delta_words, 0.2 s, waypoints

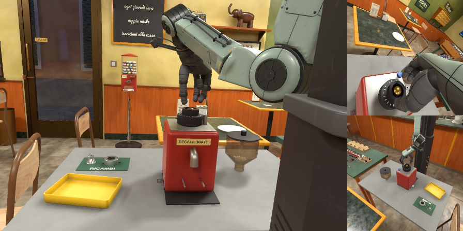R 68 106 793, 0 100 0, 64 0 77, 59, tips 20 17 149, 30 95 150, 8 95 150, -13 48 80. Camera 418, 1 21 98, 100 -5 0

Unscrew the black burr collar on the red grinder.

R left 1 down 11 cw 7 open 1t500500500i500500500m500499500r500500500
